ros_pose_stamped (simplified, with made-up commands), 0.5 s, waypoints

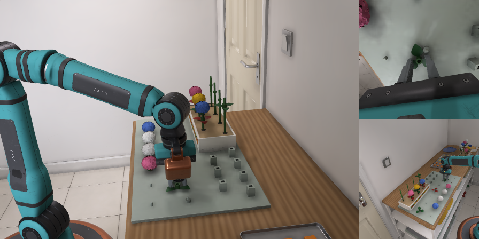R 558 -177 31, 0 0 -100, 100 7 0, 29. Camera 572 -1054 595, 1 92 -39, 100 -3 -7
pose: {position: {x: 0.5585, y: -0.1772, z: 0.0305}, orientation: {x: -0.683, y: -0.730, z: 0.000, w: 0.002}}
gripper: {position: 0.0295}

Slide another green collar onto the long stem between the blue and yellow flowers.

pose: {position: {x: 0.5583, y: -0.1776, z: 0.0310}, orientation: {x: -0.683, y: -0.730, z: 0.003, w: -0.001}}
gripper: {position: 0.0115}
